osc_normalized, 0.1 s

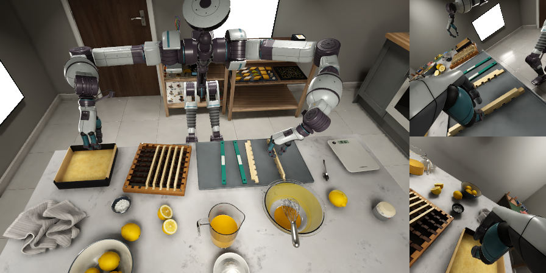R 649 -539 178, 0 -1 -100, 99 -14 0, 15, tips 21 40 153, 30 75 154, 6 76 155. L 688 303 61, 0 -1 -100, 2 100 -1, 14, tips 21 -40 153, 29 -75 154, 6 -75 154. Base. Camera 1414 -140 913, -71 8 -70, 10 99 0

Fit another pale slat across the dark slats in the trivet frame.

[0.000, 0.000, 0.000, 0.000, 0.000, 0.000, 0.76, 0.000, 0.000, 0.000, 0.000, 0.000, 0.000, 0.000, 0.000, 0.000, 0.000, 0.000, 0.000, 0.000, 0.000, 0.000, 0.76, 0.000, 0.000, 0.000, 0.000, 0.000, 0.000, 0.000, 0.000, 0.000, 0.000, 0.000, 0.000]
